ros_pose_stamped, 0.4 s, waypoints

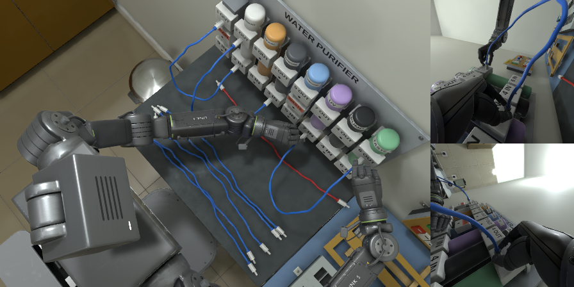R 585 -272 312, 67 52 -53, 6 67 74, 6, tips 14 26 105, 13 52 106, 5 38 52, -9 36 47, -19 35 42. L 583 -111 150, 68 -51 -52, -1 71 -70, 5, tips 13 -27 105, 13 -52 107, 6 -37 53, -8 -36 47, -18 -35 43. Base. Camera 183 -177 1286, 17 19 -97, 74 -67 0
right_pose: {position: {x: 0.5852, y: -0.2716, z: 0.3117}, orientation: {x: 0.170, y: 0.857, z: 0.368, w: 0.318}}
right_gripper: {position: 0.0059}
right_thumb: {thumb_x: 0.0137, thumb_y: 0.0264, thumb_z: 0.1047}
right_index: {index_x: 0.0131, index_y: 0.0520, index_z: 0.1055}
right_middle: {middle_x: 0.0054, middle_y: 0.0379, middle_z: 0.0522}
right_ring: {ring_x: -0.0087, ring_y: 0.0365, ring_z: 0.0468}
right_little: {little_x: -0.0189, little_y: 0.0350, little_z: 0.0425}
left_pose: {position: {x: 0.5827, y: -0.1110, z: 0.1504}, orientation: {x: -0.143, y: 0.861, z: -0.352, w: 0.339}}
left_gripper: {position: 0.0050}
left_thumb: {thumb_x: 0.0129, thumb_y: -0.0272, thumb_z: 0.1051}
left_index: {index_x: 0.0132, index_y: -0.0522, index_z: 0.1065}
left_middle: {middle_x: 0.0059, middle_y: -0.0374, middle_z: 0.0527}
left_ring: {ring_x: -0.0082, ring_y: -0.0361, ring_z: 0.0474}
left_little: {little_x: -0.0183, little_y: -0.0354, little_z: 0.0429}
base: {forward: 0.0000, left: 0.0000, turn_left: 0.000}

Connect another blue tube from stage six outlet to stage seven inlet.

right_pose: {position: {x: 0.5672, y: -0.2836, z: 0.3241}, orientation: {x: 0.170, y: 0.857, z: 0.368, w: 0.317}}
right_gripper: {position: 0.0118}
right_thumb: {thumb_x: 0.0139, thumb_y: 0.0215, thumb_z: 0.1047}
right_index: {index_x: 0.0130, index_y: 0.0562, index_z: 0.1054}
right_middle: {middle_x: 0.0054, middle_y: 0.0349, middle_z: 0.0552}
right_ring: {ring_x: -0.0087, ring_y: 0.0365, ring_z: 0.0498}
right_little: {little_x: -0.0189, little_y: 0.0350, little_z: 0.0435}
left_pose: {position: {x: 0.5635, y: -0.0997, z: 0.1623}, orientation: {x: -0.143, y: 0.861, z: -0.352, w: 0.339}}
left_gripper: {position: 0.0120}
left_thumb: {thumb_x: 0.0129, thumb_y: -0.0222, thumb_z: 0.1040}
left_index: {index_x: 0.0121, index_y: -0.0572, index_z: 0.1055}
left_middle: {middle_x: 0.0059, middle_y: -0.0354, middle_z: 0.0557}
left_ring: {ring_x: -0.0082, ring_y: -0.0351, ring_z: 0.0514}
left_little: {little_x: -0.0183, little_y: -0.0354, little_z: 0.0449}
